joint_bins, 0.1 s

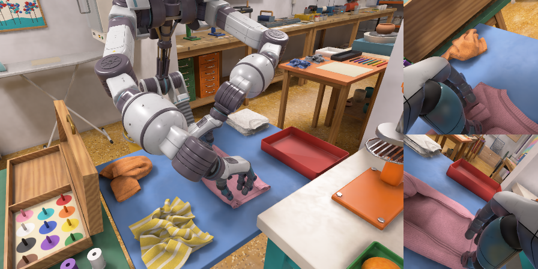R joints 91 29 -74 39 121 -76 -92, 876 -242 40, 0 15 -99, 1 99 15, 24, tips 21 36 154, 30 81 155, 6 80 155. L joints 94 12 -92 79 98 -52 -43, 651 -230 39, 0 0 -100, 21 98 0, 35, tips 22 -30 153, 30 -86 155, 6 -86 155. Torso joints 484. Base. Camera 1302 -621 585, -73 46 -51, 55 83 -5

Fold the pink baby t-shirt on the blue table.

127 128 128 128 128 128 128 53 128 128 128 128 128 128 128 128 128 127 128 128 128 128 128 128 76 128 128 128 128 128 128 128 128 128 128 128 128 128
